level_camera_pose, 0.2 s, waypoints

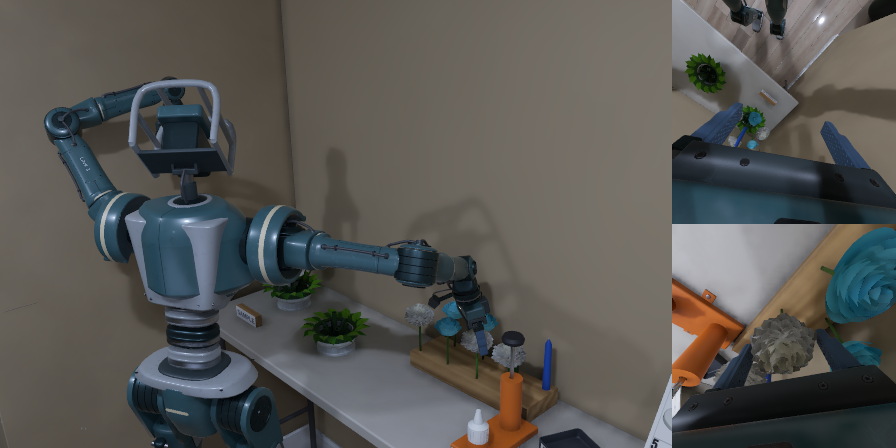R 316 882 1564, 21 98 1, -10 1 99, 86. L -462 462 1904, 0 100 0, -92 0 39, 110. Base. Camera 1037, -2 33 94, 100 5 0
R579721641521598501490501599086 L384615726500600500408500539110 B500500500

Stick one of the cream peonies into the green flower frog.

R579720641521598501490501600083 L384616726
